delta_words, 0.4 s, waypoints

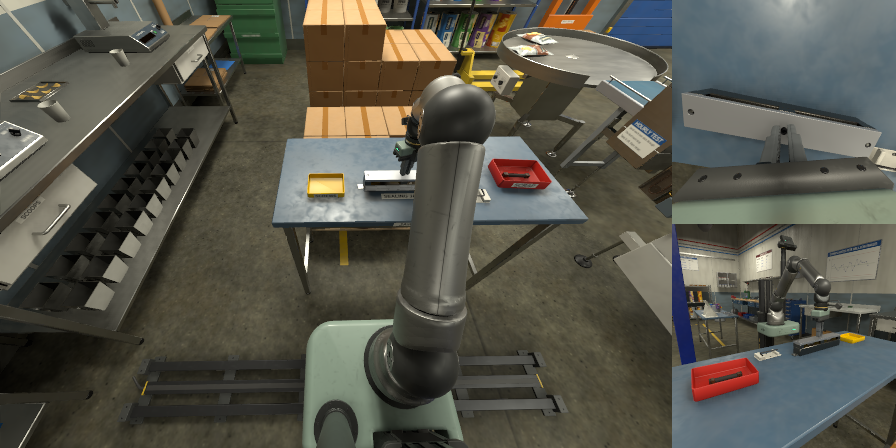R 252 553 630, 0 100 0, 95 0 30, 10. Base. Camera 632, 0 81 58, 100 0 0

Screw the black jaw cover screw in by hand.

R down 1 near 1 ccw 18 open 13 B500499500
